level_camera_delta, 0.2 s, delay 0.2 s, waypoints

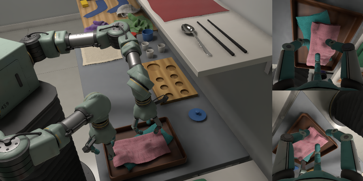R -161 796 592, -1 100 0, -52 0 85, 51, tips 0 -33 147, 29 17 147, -29 16 146. L 0 800 700, 8 100 2, 83 -6 -55, 50, tips 0 33 147, 29 -17 146, -29 -17 147. Base. Camera 899, -4 65 76, 100 6 0

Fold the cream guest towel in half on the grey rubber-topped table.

R462501454500468500501t500500500i500500500m499500501 L419500473498492505501t500501500i501500500m500500500 B500500500
